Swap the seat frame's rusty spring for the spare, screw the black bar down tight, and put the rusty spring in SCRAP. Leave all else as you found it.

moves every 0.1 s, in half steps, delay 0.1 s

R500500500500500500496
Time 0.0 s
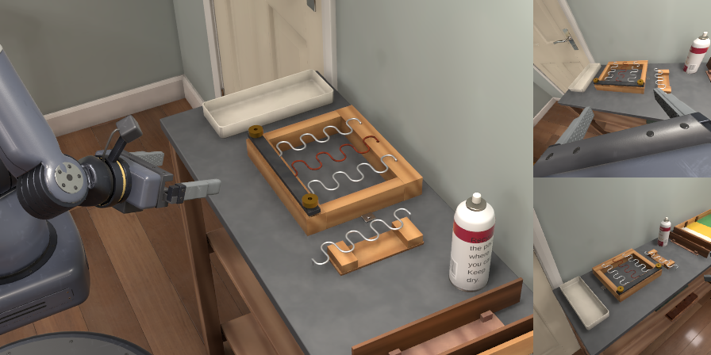C539 R452697498562546564574494433110e383600492

R507502505497492503500
R515506513491480506490
R527510520484468510500
R537514526476458514490
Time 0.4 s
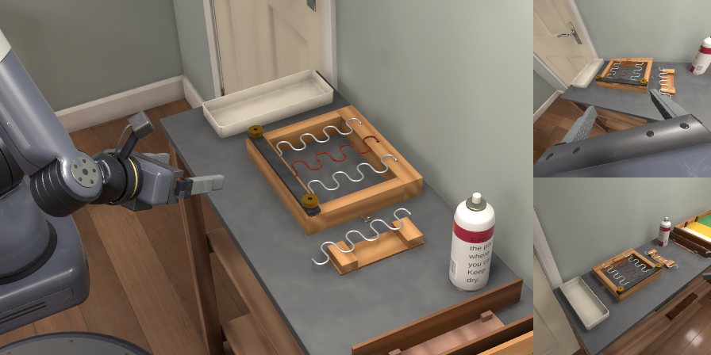C539 R456698500550553569583494445098e387600491

R544516529471452515500
R546516531468450513489
R550516530466454512500
R554518529459458511488
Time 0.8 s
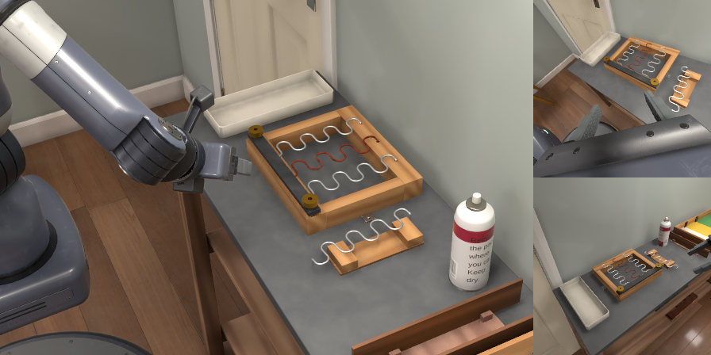C539 R466702506518573566598494479078e398602491

R558520530455462508500
R562520529454464504486
R563522527453468502500
R567524526451472501487
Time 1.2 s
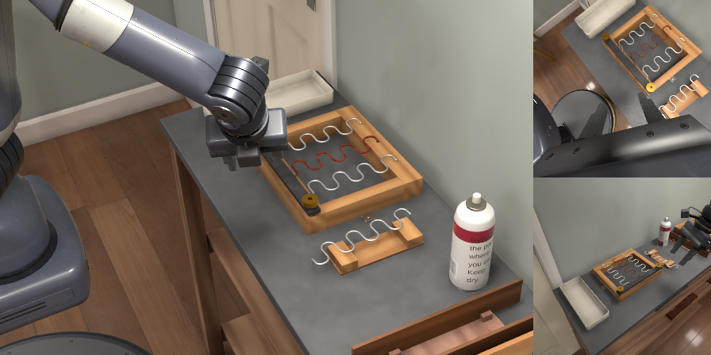C539 R477706512501590544600497505055e407605495

R567524524450476497500
R565522522454480494495
R552518519463486492500
R536514512474490494500
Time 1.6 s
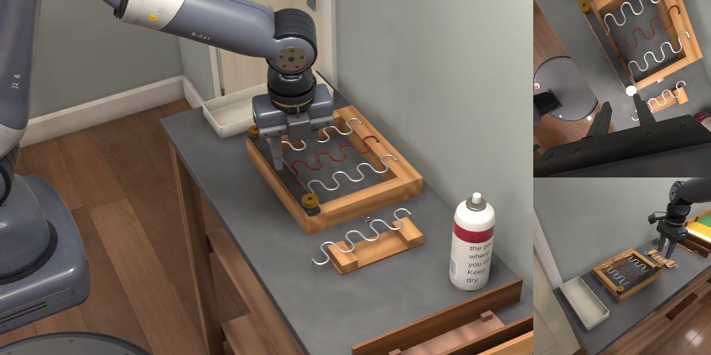C539 R493712517498600506597500524041e421611505

R519506504487494497500
R506502501496498499500
hold
hold
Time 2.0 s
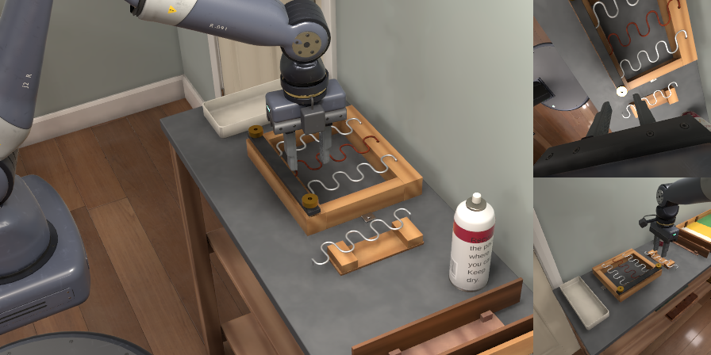C539 R496713518499600500596501526041e423613507

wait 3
R498498498
hold
R498498498
hold
hold
R500504498500520500500
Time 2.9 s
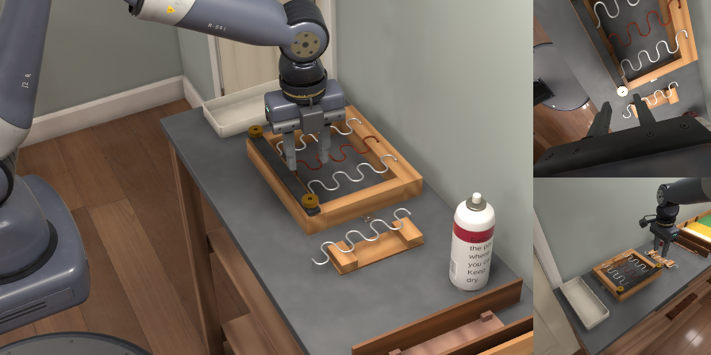C539 R495712518499600500596501526041e423612507

R500512498500542500500
R499520496500566500500
R499526496500586500497
R499530494500598500500
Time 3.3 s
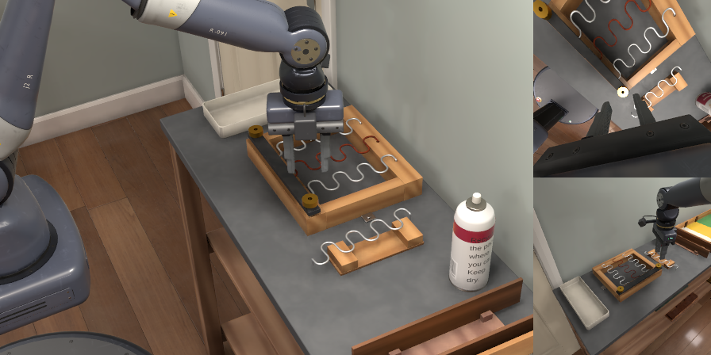C539 R495717517499600500598501480038e424613507

R499532494500600500500
R499530494500600500500
R499528496500594500500
R499524496500578500500
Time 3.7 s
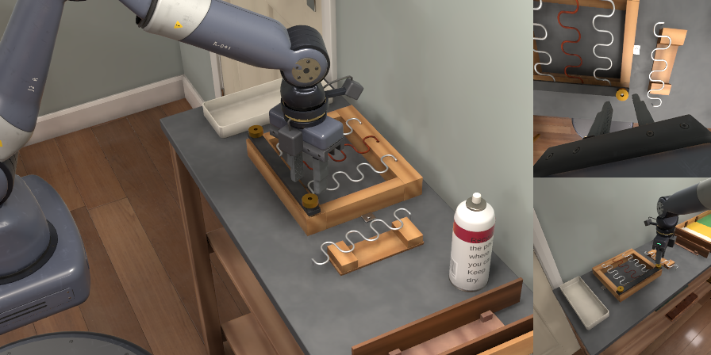C539 R495723516499600500566500425038e427615507

R499518496500560498500
R500510498500538498500
R500504500500518500500
R500502500500506500500
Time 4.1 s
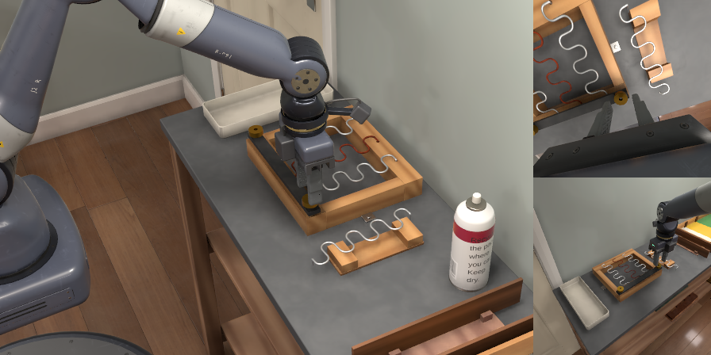C539 R495726516500600500532500405038e429616507

hold
R498498498
hold
R498500498
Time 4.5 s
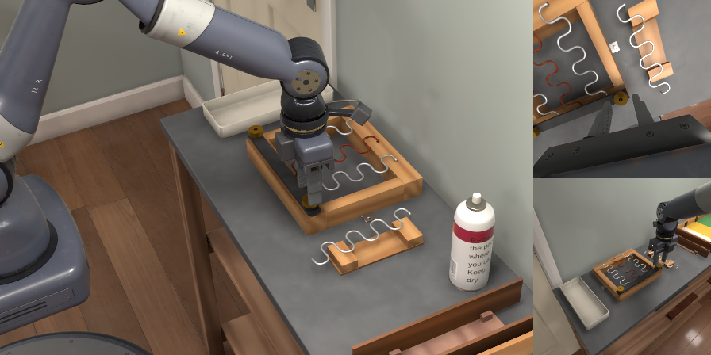C539 R495726516500600500531500405038e429616507

R498510502
R499520504
R500522502
R500516500500500500475
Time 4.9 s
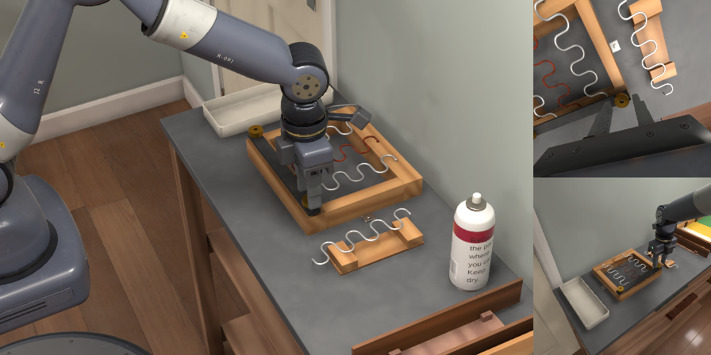C539 R495730517500600500532500405038e430618508

R498508498
hold
hold
hold
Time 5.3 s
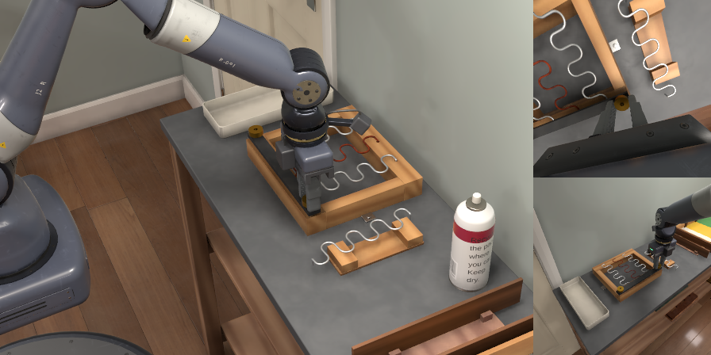C539 R495731517500600500531500405025e431618508

hold
R500498498500492500500
R500498498500454500500
R500498498500410500500
R500498500500392500500
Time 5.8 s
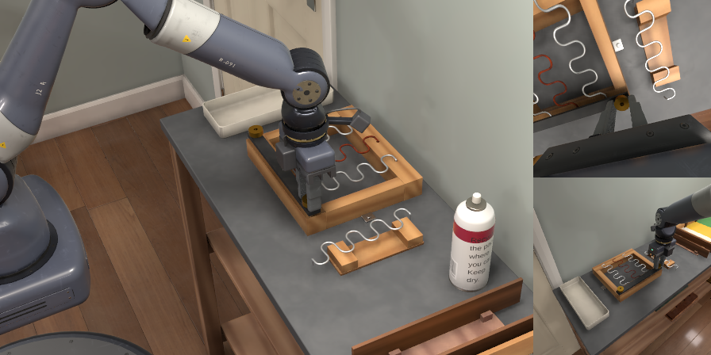C539 R495731517500600500553500415025e431618508

R500498500500388498500
R500498500500388498500
R500498500500386498500
R500498500500388498500
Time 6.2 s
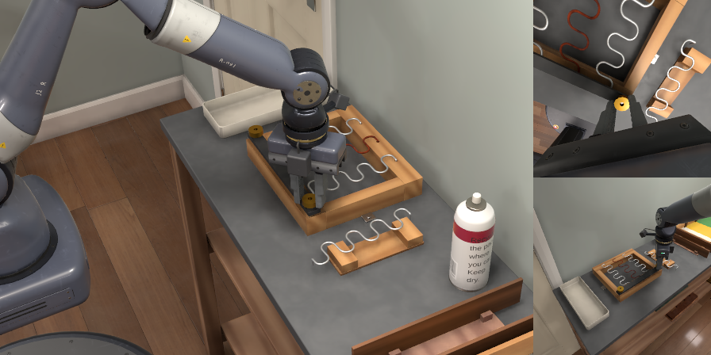C539 R495731516500600500598500482025e431618508

R500498500500388498500
R498498500500388498500
R498498498500386498500
R498498498500388498500
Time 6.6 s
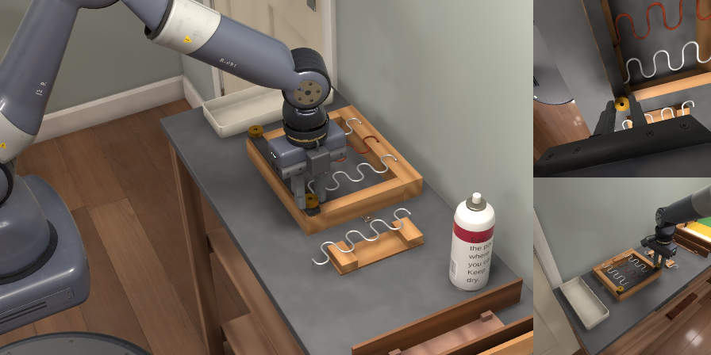C539 R496731516500600500578500562025e431618508

R498498498500388500500
R498498498500388500500
R498498498500388500500
R498498498500388500500
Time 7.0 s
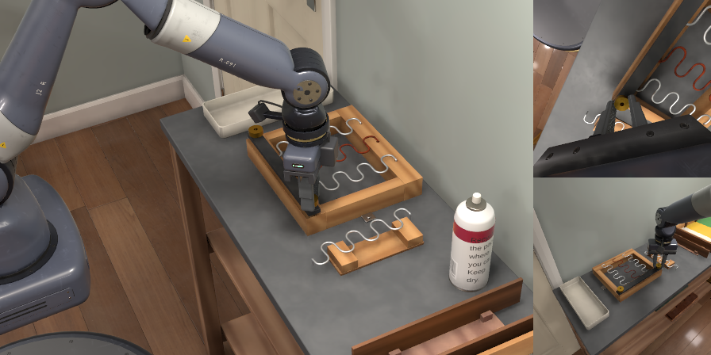C539 R496731517500600500506500600025e431618508

R498498498500388500500
R498498498500386498500
R498498498500388498500
R498498498498388498500
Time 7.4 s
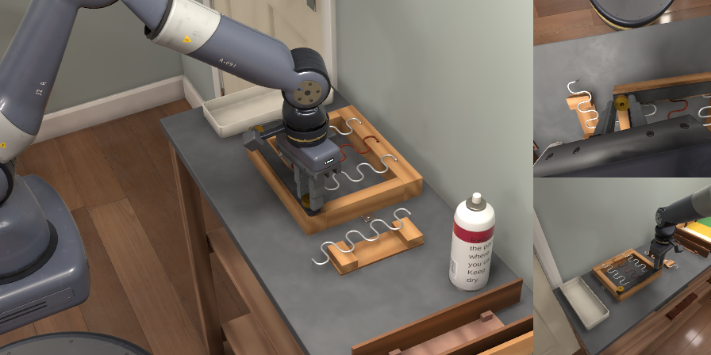C539 R496731517500600501429500571025e431618508

R497498497498388498500
R497498497498386498500
R499498496498388498500
R499498496500386498500
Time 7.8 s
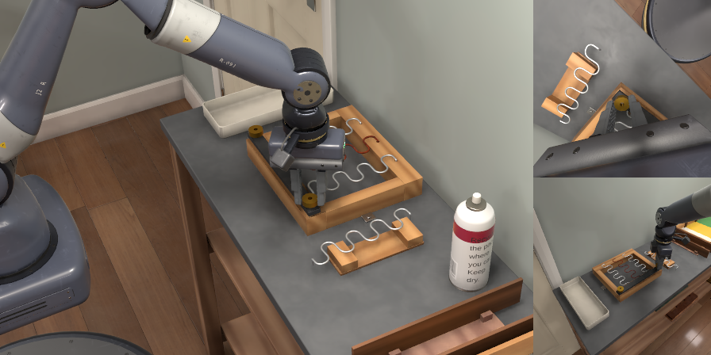C539 R495731517500600500400500495025e431618508

R500498498500386498500
R500498498500388498500
R500498498499386496500
R500498498499388496500
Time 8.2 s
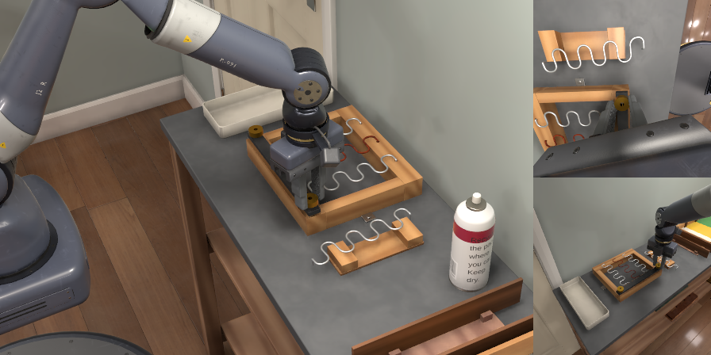C539 R495731517499600500438500422025e431618508

R500498498500396498500
R500498498500434500500
R500500498500476500500
hold
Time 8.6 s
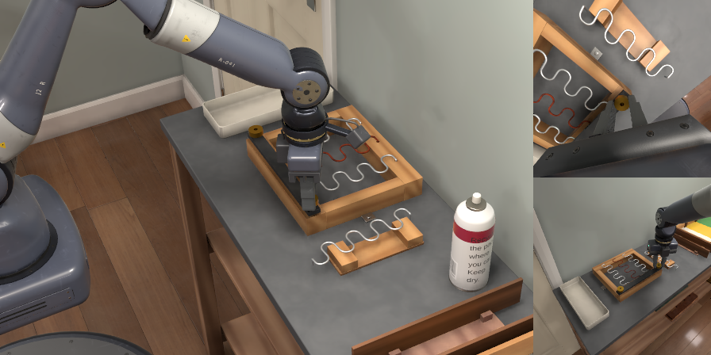C539 R495731517500600500492500400025e431618508

hold
R500500498500500500510
R500500498500500500509
hold
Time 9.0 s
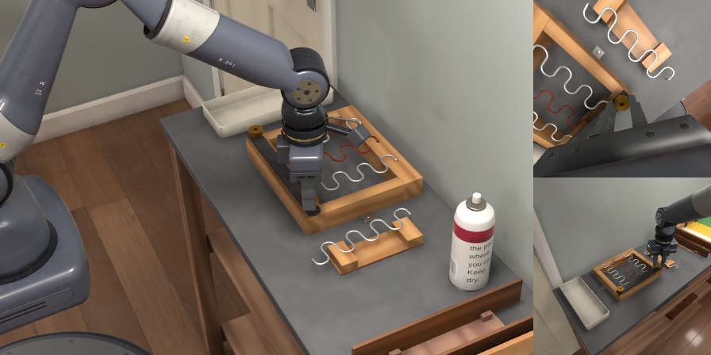C539 R495731517500600500494500400031e431618508

hold
R500498500500528500500
R500498500500574500500
R498498500500606500500
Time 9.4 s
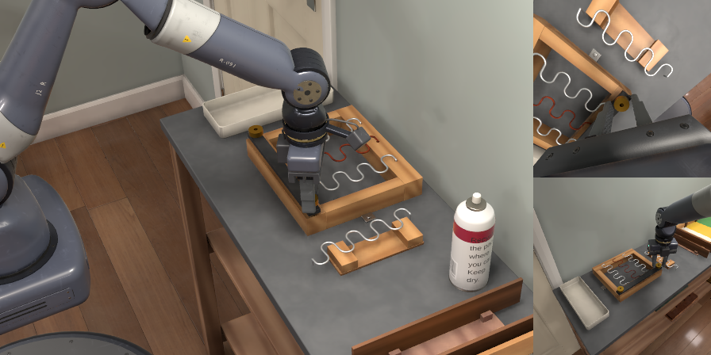C539 R496731516500600500469500405034e431618508

R498498498502616500500
R498498498502618500500
R500500500500618502500
R500500500500618502500
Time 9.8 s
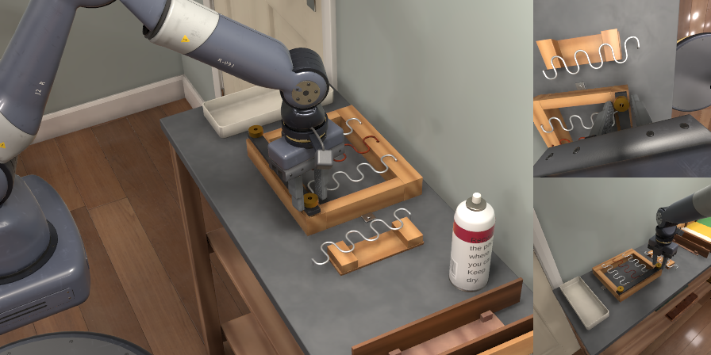C539 R495731516500600500407500463034e431618508

R500500500500618500500
R498498498500618500500
R498498498500618500500
R498498498502618500500
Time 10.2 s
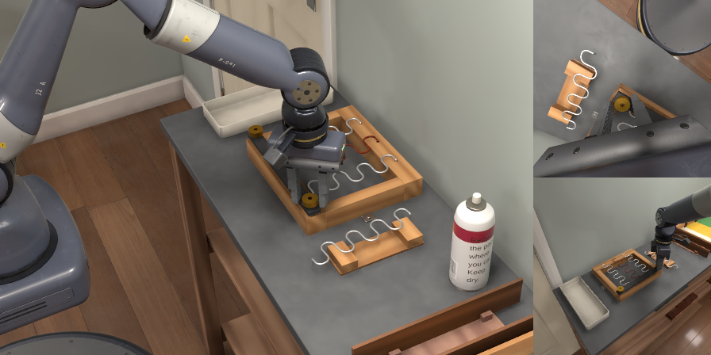C539 R495731516500600500412500548034e431618508

R500498500502620500500
R500498500502618502500
R500500500500618502500
R498500498500620502500
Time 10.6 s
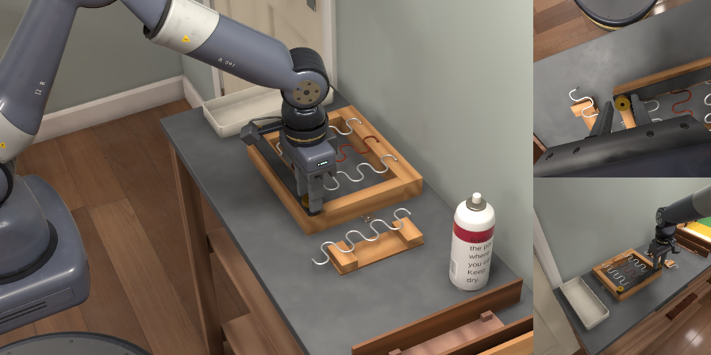C539 R495731516500600500482500598034e431618508

R498500500500620500500
R498498500502618500500
R500498500502618500500
R500498498500618500500
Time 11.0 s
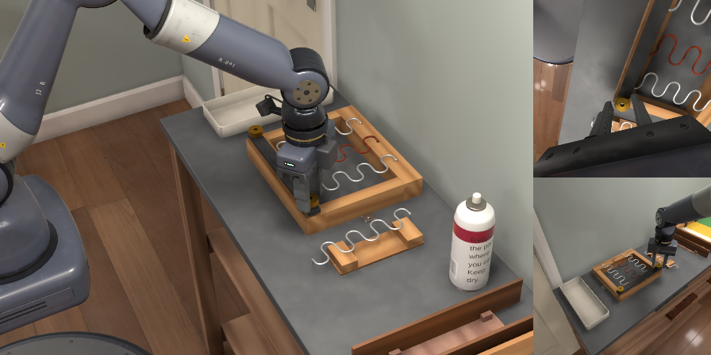C539 R495731517500600500565500576034e431618508

R500500498500618502500
R498500500502618502500
R498498500500618500500
R498498498500618500500
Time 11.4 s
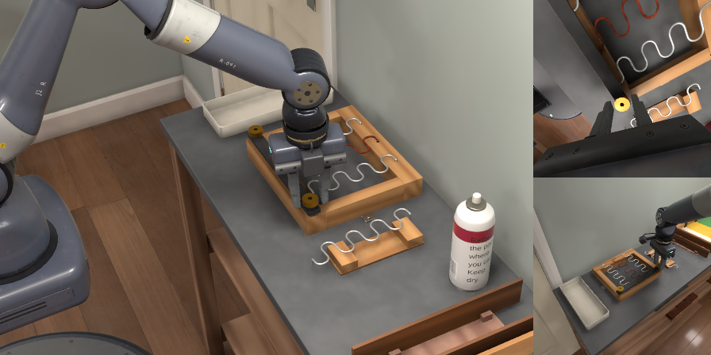C539 R495731517500600500600500498034e431618508

R500498498500620500500
R500500498500618500500
R500500500500618500500
R498498500502590500478
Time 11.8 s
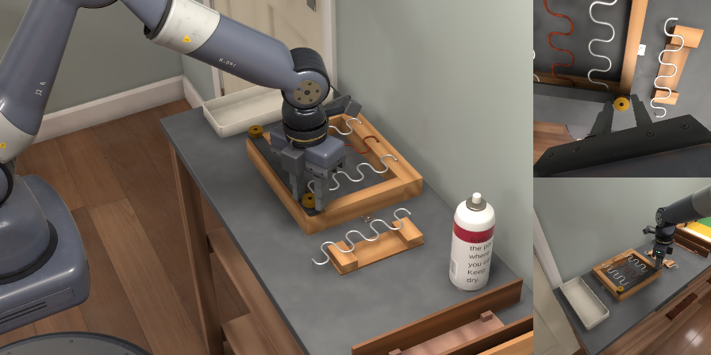C539 R495731516500600500569500428034e431618508

R498498500502544500500
hold
hold
R500498498500472500500
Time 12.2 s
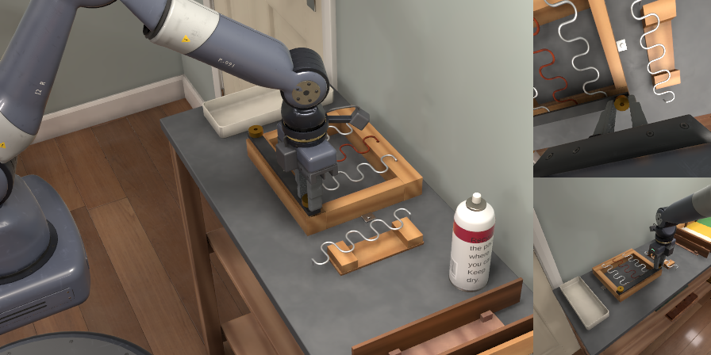C539 R495731517500600500544500410025e431618508

R500498498500426500500
R500498498498394498500
R500498498498384498500
R500498500500382498500
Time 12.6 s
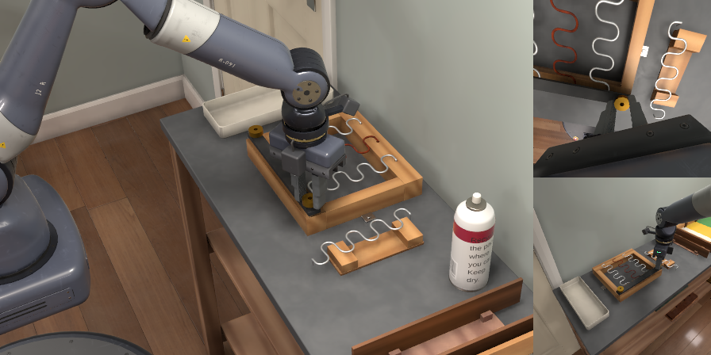C539 R495731517500600500591500458025e431618508

R500498500500380498500
R500498500500382498500
R498498498500382498500
R498498498500380498500
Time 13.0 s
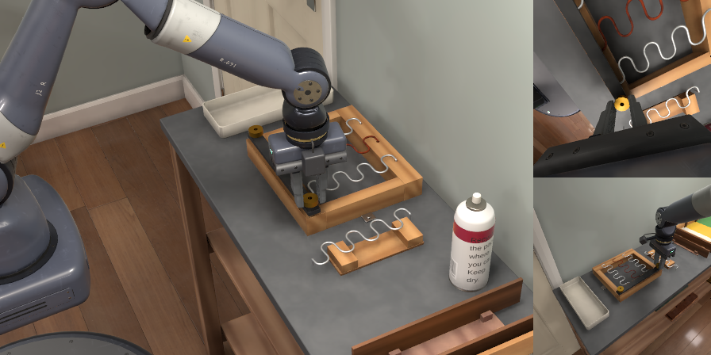C539 R495731517500600500589500545025e431618508

R498498498500382498500
R498498498500382498500
R498498498500382498500
R498498498500382500500
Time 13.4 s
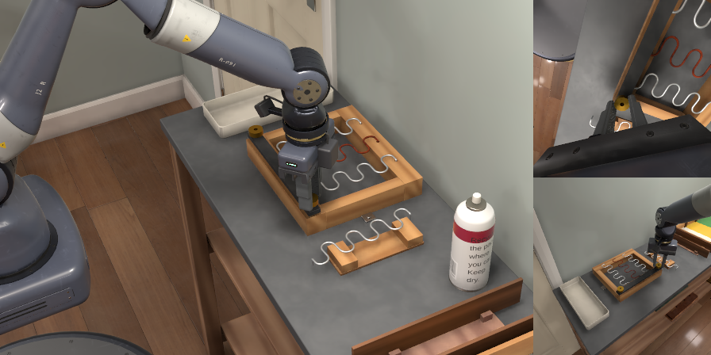C539 R496731517500600500522500598025e431618508

R498498498500382500500
R498498498500382500500
R498498498500380498500
R498498498498380498500
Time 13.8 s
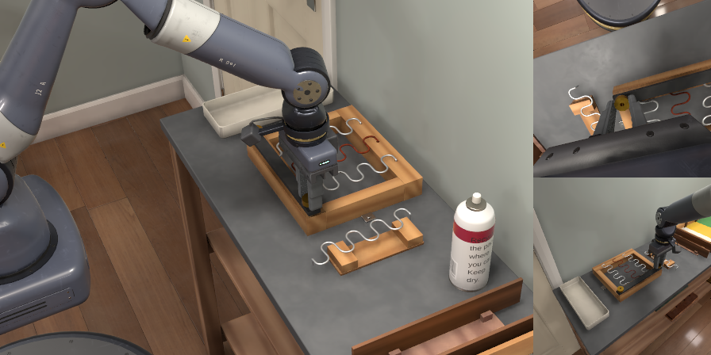C539 R496731517500600501439499579025e431618508

R498498498498380498500
R498498498498382498500
R498498498498382498500
R500498498500382498500
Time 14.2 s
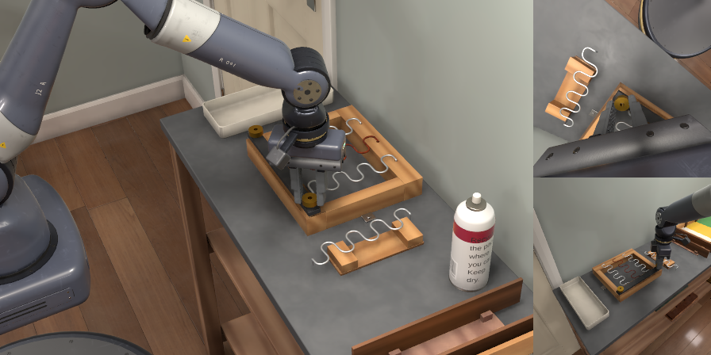C539 R495731517500600500400500502025e431618508

R500498498500382498500
R500498498500380498500
R500498498500380498500
R500498498500382498500
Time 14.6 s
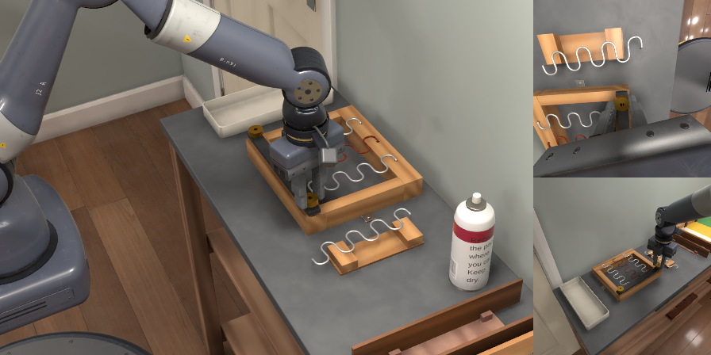C539 R495731517499600500427500432025e431618508

R500498498500382498500
R500500498500410498500
R500500498500456498500
hold
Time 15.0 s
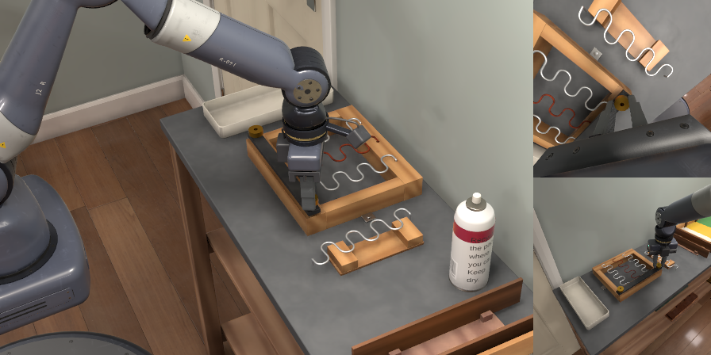C539 R495731517500600500493500400025e431618508

hold
R500500498500500500510
R500500498500500500509
hold
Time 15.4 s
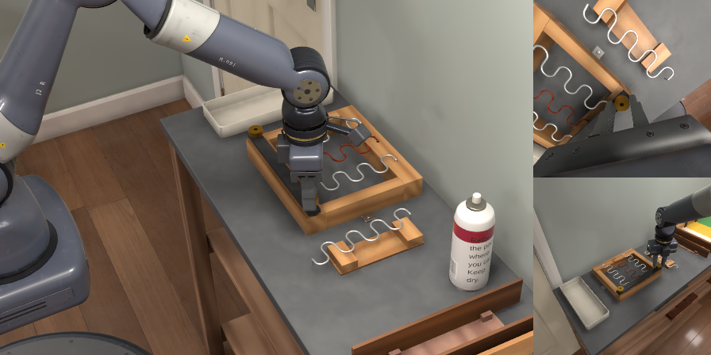C539 R495731516500600500494500400034e431618508

hold
R498498500500508500500
R498498500502550500500
R500498500502594500500
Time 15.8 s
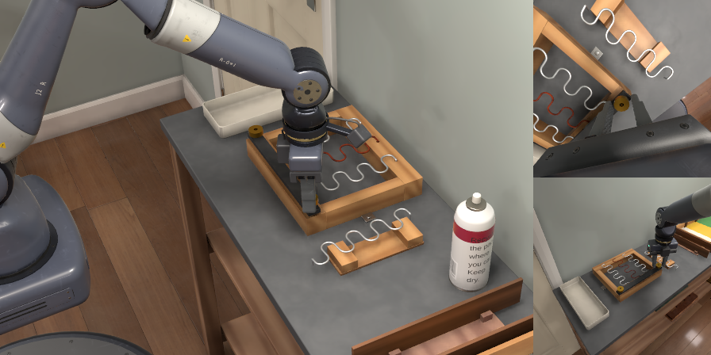C539 R495731517500600500478500402034e431618508

R500498498500614500500
R500498498500616500500
R498500500500618500500
R498500500500618502500
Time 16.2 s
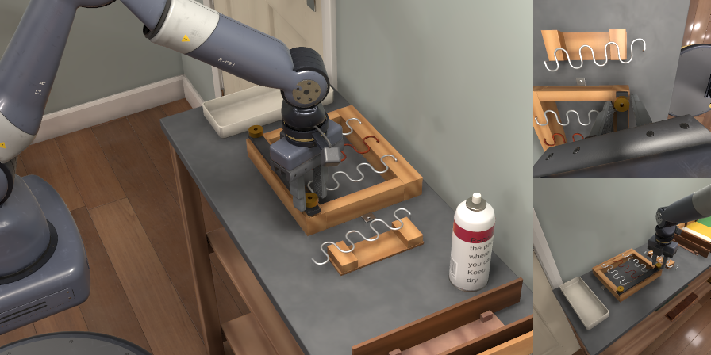C539 R495731516500600500412500453034e431618508

R500500500500618502500
R500498498500620500500
R498498498500620500500
R498498500502618500500
